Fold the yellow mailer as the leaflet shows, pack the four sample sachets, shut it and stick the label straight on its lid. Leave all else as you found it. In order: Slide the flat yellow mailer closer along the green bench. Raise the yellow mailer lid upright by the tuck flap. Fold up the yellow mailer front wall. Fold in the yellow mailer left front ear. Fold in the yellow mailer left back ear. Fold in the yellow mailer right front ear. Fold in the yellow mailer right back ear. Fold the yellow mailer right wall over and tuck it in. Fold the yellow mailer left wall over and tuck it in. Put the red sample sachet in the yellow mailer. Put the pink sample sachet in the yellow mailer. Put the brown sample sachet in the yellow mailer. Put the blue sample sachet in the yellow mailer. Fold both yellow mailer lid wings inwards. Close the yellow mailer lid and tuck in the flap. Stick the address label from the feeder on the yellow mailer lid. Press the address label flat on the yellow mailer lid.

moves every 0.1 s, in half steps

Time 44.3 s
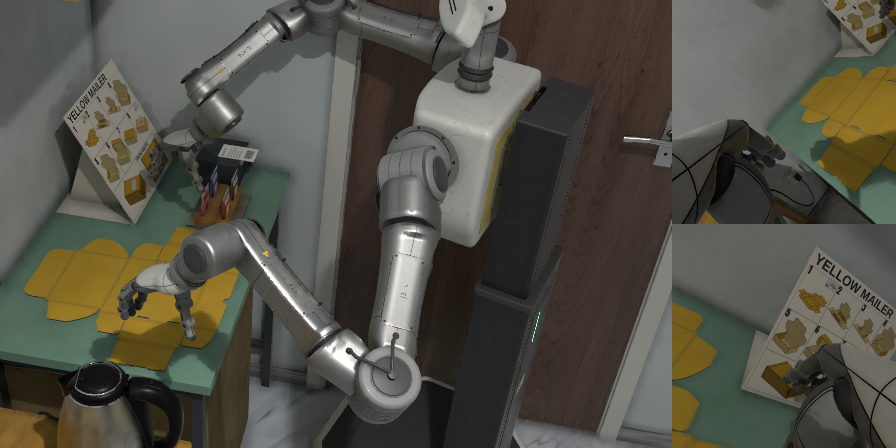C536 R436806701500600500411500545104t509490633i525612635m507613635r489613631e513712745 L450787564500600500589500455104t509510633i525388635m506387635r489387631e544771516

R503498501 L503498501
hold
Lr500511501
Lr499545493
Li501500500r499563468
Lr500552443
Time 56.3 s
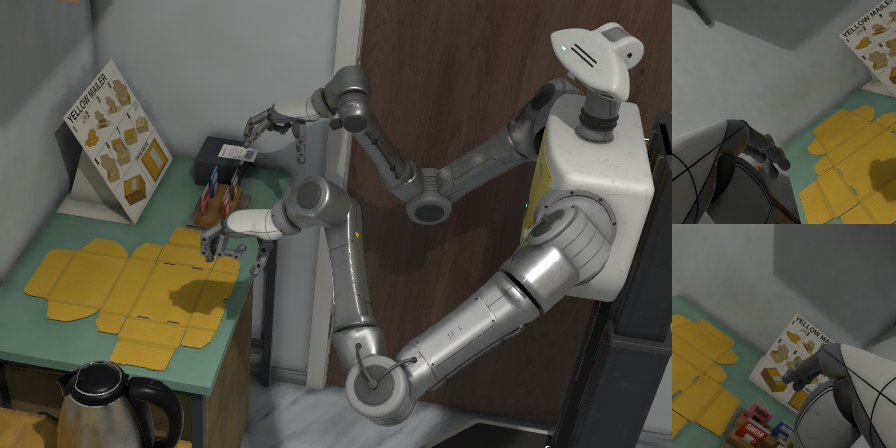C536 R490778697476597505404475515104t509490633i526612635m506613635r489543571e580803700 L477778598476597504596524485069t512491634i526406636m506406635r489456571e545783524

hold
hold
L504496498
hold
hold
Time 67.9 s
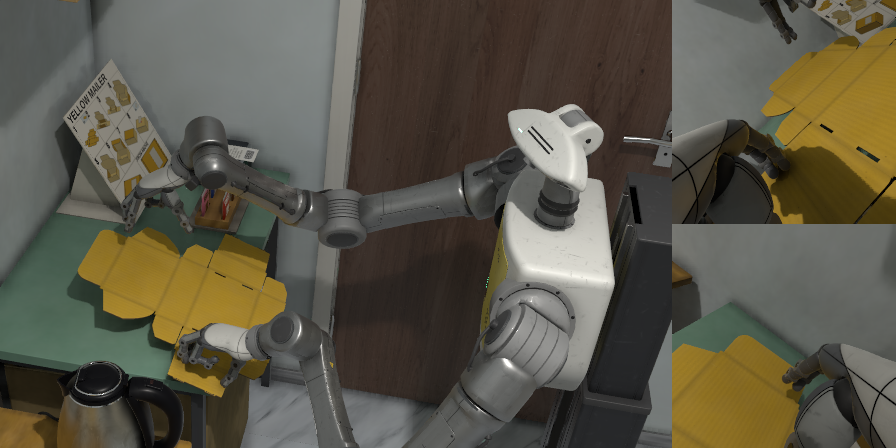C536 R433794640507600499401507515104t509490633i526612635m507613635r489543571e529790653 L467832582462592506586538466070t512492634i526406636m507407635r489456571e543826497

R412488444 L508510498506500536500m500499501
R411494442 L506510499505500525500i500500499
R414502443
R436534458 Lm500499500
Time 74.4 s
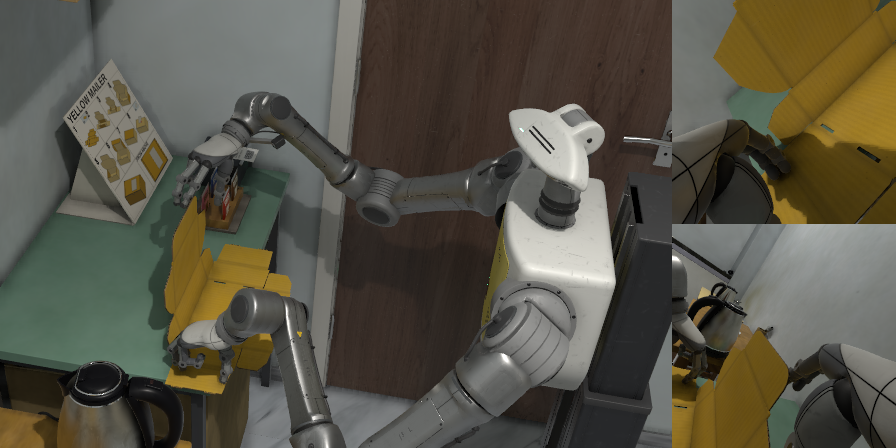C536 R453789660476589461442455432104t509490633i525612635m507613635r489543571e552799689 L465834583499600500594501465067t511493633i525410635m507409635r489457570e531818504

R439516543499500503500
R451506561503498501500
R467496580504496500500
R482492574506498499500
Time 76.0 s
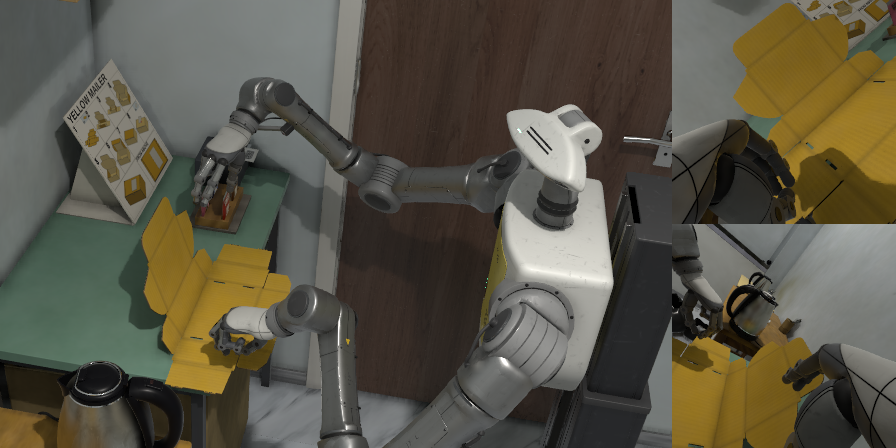C536 R465791669481596478454472416104t509490633i525612635m507613635r489543571e556796697 L483826588477597507591524467009t518455628i525429633m507430632r489457568e541826503

R525502486 L528496510t495526506
R501502497
hold
hold
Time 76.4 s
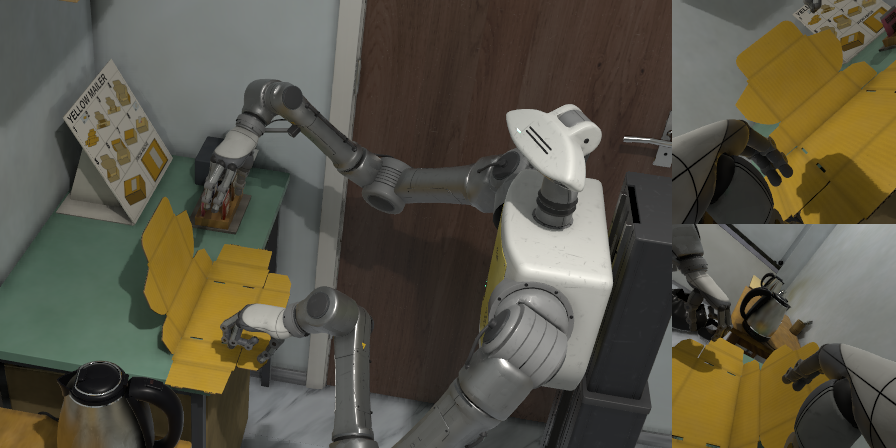C536 R468792667483596479456474414104t509490633i525612635m507613635r489543571e557796697 L486826590473596509591528468047t513481634i525417636m507418635r489456571e543828504

R485494506496504502500 L481502490498500492500
R473494508494506501500 L469504485496500489500
R508498493503498501500 L509498500502500504500
R561504469516488500500 L571488520509500525500
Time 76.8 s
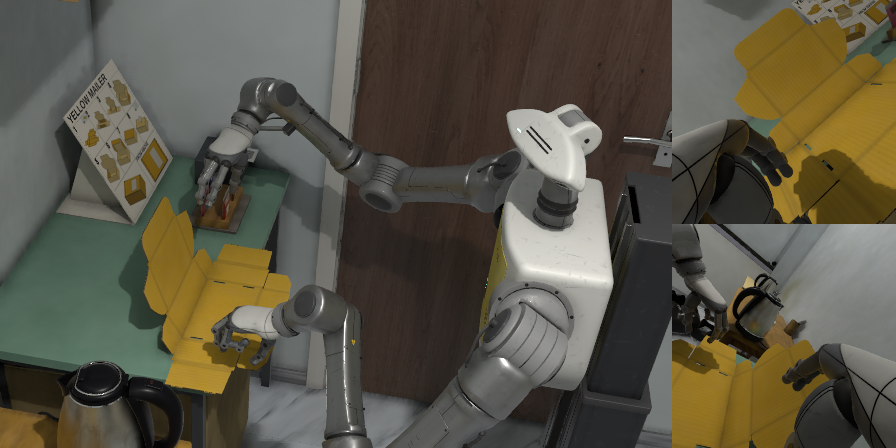C536 R464791668483596477454472416104t509490633i525612635m507613635r489543571e556795697 L482826588478597507592523468047t513481634i525417636m507418635r489456571e542827503

R586514448525482500500 L608482534513498536500e562542509
R573530437527480499500 L605488538514496538500e563538511
R527558433524482498500 L583512543513496536500
R487576434519484497500 L563534548511498537500
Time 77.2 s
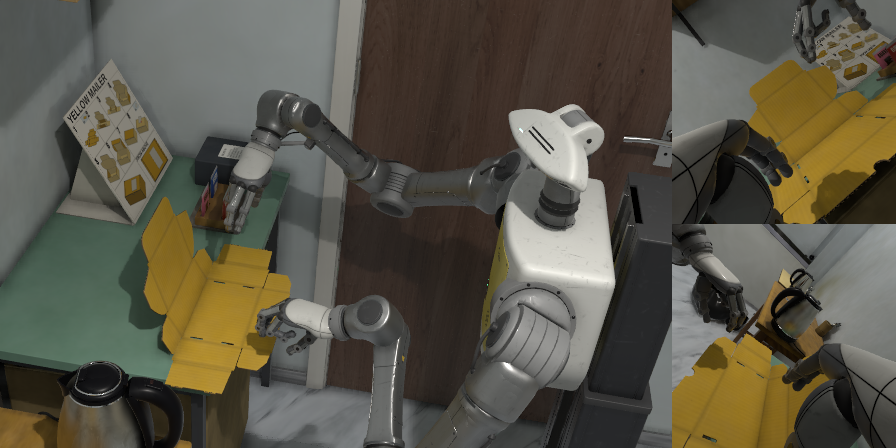C536 R478797657484599493466488407104t509490633i525612635m507613635r489543571e561800697 L502824597452587515582550474047t513481634i525417636m507418635r489456572e555835505

R465584437515486498500 L550548550512498539500
R466584443513488499500 L540552551513498536500e540518506
R479592461510492501500 L501550556510500526500
R492592482 L462544555506502515500
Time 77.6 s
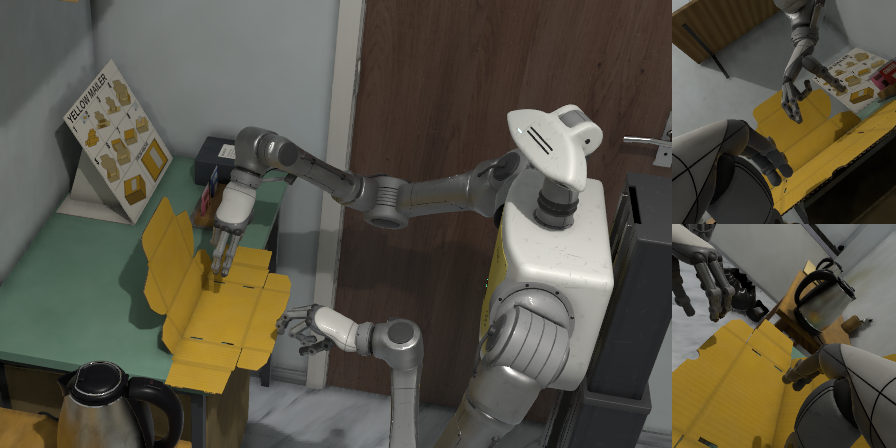C536 R472813648486599501474497404104t509490633i525612635m507613635r489543571e557804690 L508832606434573519570569479047t513481634i525417636m507418635r489456571e563839508

R500564496 L459528534
R502524499 L483510514
L500498500
hold
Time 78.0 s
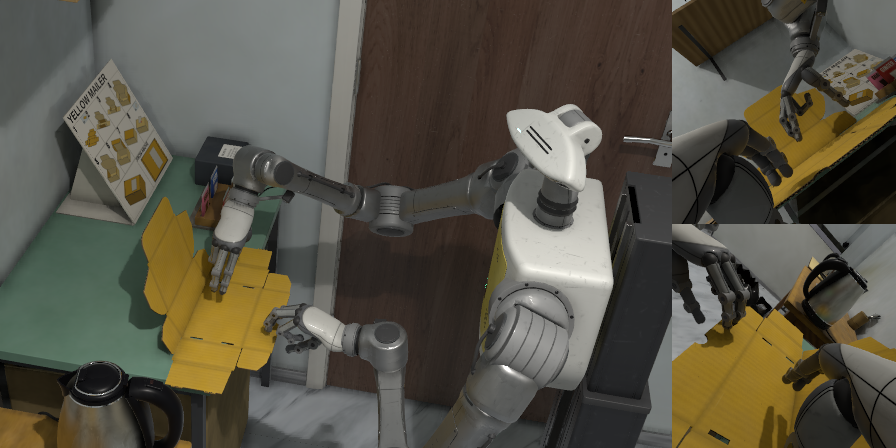C536 R471824647486599502474498403104t509490633i525612635m507613635r489543571e559808689 L502837612431570521567572480047t513481634i525417636m507418635r489456572e560838511

hold
hold
R501498497
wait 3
R500524500e502512487 L483498502
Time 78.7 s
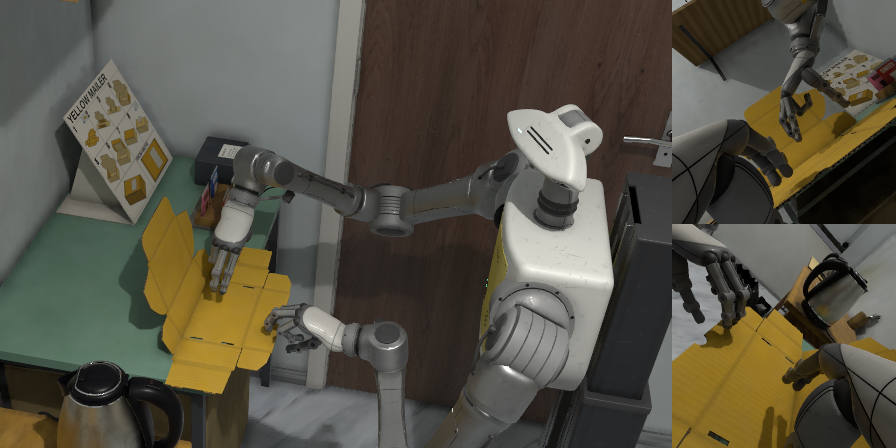C536 R471824646485599502474498403104t509490633i525612635m507613635r489543571e559808689 L502837612431570521567572480047t513481634i525417636m507418635r489456572e560838511

R500548500 L464498506
R500556500 L452498508e468486508
R500544500 L455494506e468486508
R502534499 L472478504e475490509
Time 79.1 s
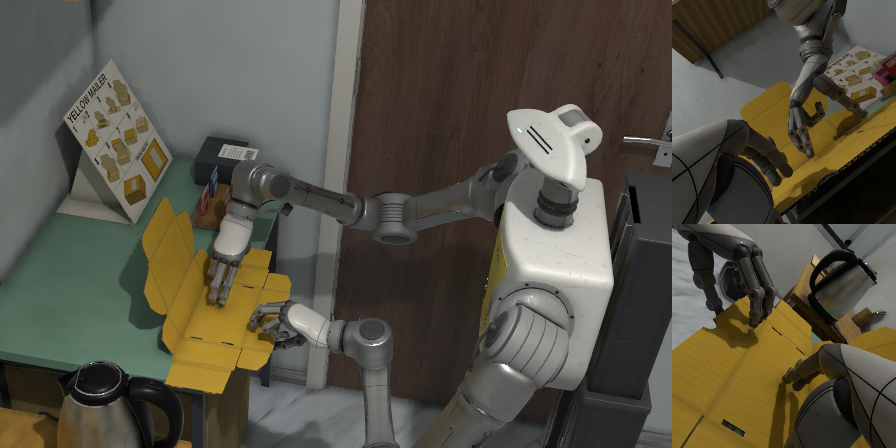C536 R471834647486599502474498403104t509490633i525612635m507613635r489543571e562811686 L493836614432570521567572480047t513481634i525417636m507418635r489456572e555836512

R503526496 L488464500e482492510
R504520498502500499500 L493456499501500497500e483494511
L487456501500500496500e483492514
Ri501501500 L480458502e479490516
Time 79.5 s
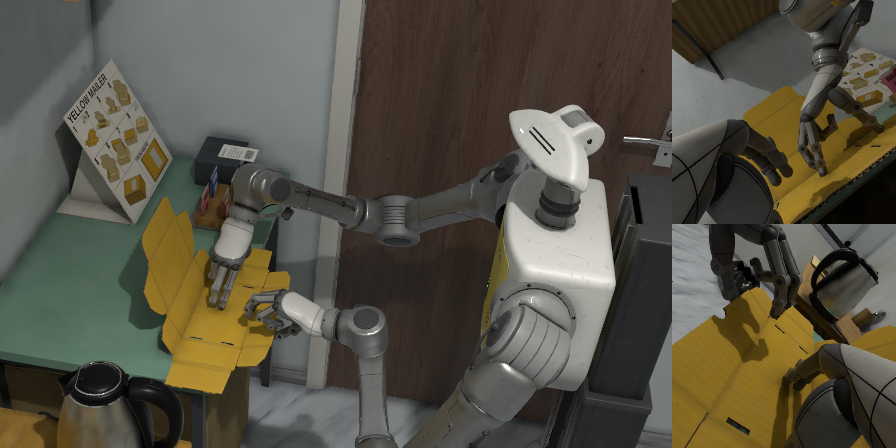C536 R471835647485599501474497403104t509489633i525612635m506613634r489543571e562812686 L491829614433571521568571480051t513485634i525417636m507418635r489456572e552834514

L479460503498500496500t501495500e475488516
Rt500502501m501500502 L472464504498500496500t501493500e473486517
L466466505498500496500t501491500e473484517
L462474505498500496500t502489499e472482515
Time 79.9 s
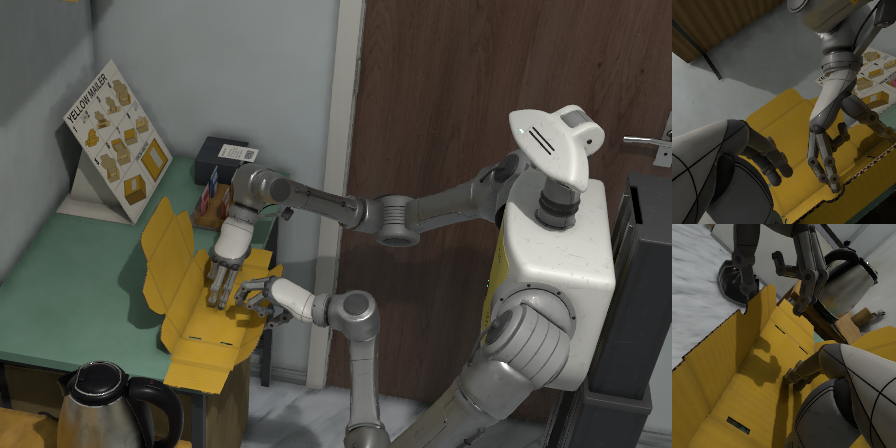C536 R471835647484599501474497404104t509489633i525612635m506613635r489543571e562812686 L486822615434573520570569479054t512488634i525417636m507418635r489456572e547832517

L459480504t502487499e472482511
L457490505501500502500t502487499e476486506
L455498506504500507500t502487499e480488502
Ri502501500m502500501 L457510505503500510500t502486499e486490496
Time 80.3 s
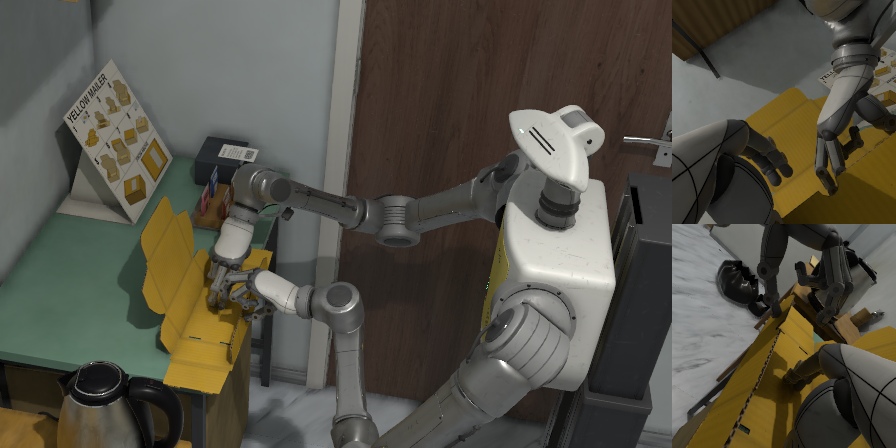C536 R471835647484599501474496404104t509489633i525612635m506613635r489543571e563813686 L477820616434572520569569479051t513484634i525417636m507418635r489456572e542829519

L461516503503500510500e491492496
Rt500502501 L473514501t502489499e494496497
L491508500t501493499e496500497
L514496497499500498500t501497499e503502501
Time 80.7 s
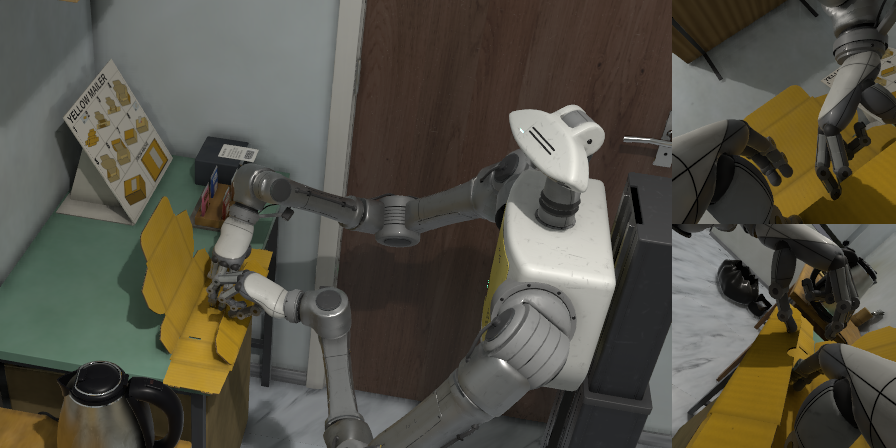C536 R471835647484599501474496404104t509489633i526613635m506613635r489543571e563813686 L472821617431569521566572480040t515474633i525417636m507418635r489456572e541828518

L531488494499500494500t500500499e508506502
Rm502500501 L540488494498500492500t500502500e513508502
L538496495498500492500t499505501
L532502496t499506501
